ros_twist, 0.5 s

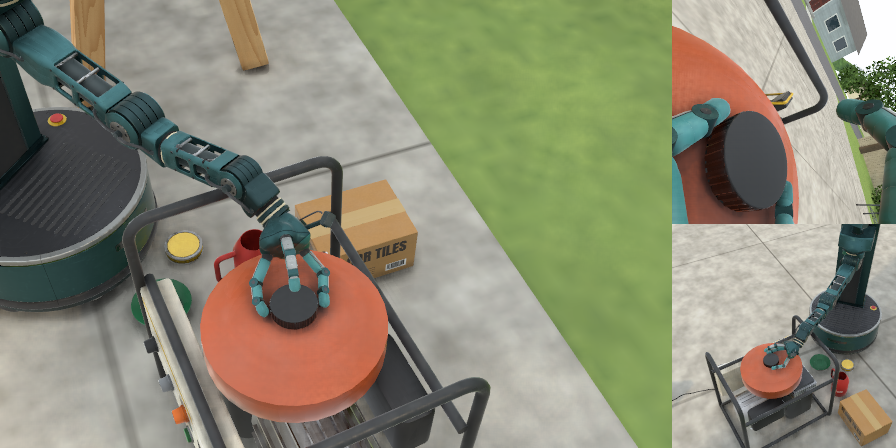R 835 -276 560, 54 -81 -24, -65 -58 48, 105, tips 0 -61 152, 52 30 152, -53 31 153. Camera 1221 -1033 1736, -25 61 -76, 92 39 1

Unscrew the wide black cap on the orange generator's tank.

twist: {linear: {x: -0.001, y: 0.001, z: 0.000}, angular: {x: 0.00, y: 0.00, z: -0.01}}
gripper: {position: 0.105}
thumb: {thumb_x: 0.000, thumb_y: 0.000, thumb_z: 0.000}
index: {index_x: 0.000, index_y: 0.000, index_z: 0.000}
middle: {middle_x: 0.000, middle_y: 0.000, middle_z: 0.000}
